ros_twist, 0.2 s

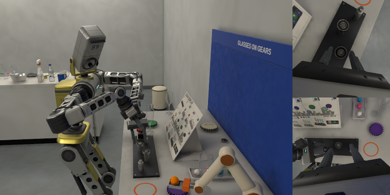R 368 -338 236, 48 13 -87, 27 -96 0, 52. L 362 -212 83, 13 -48 -87, -97 -26 0, 52. Base. Camera 383 -1530 769, 1 95 -31, 100 -2 -2

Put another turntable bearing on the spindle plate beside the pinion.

right_twist: {linear: {x: 0.000, y: 0.000, z: 0.000}, angular: {x: 0.00, y: 0.00, z: 0.00}}
right_gripper: {position: 0.052}
left_twist: {linear: {x: -0.002, y: 0.020, z: 0.074}, angular: {x: 0.00, y: 0.00, z: 0.00}}
left_gripper: {position: 0.052}
cmd_vel: {linear: {x: 0.000, y: 0.000}, angular: {z: 0.00}}
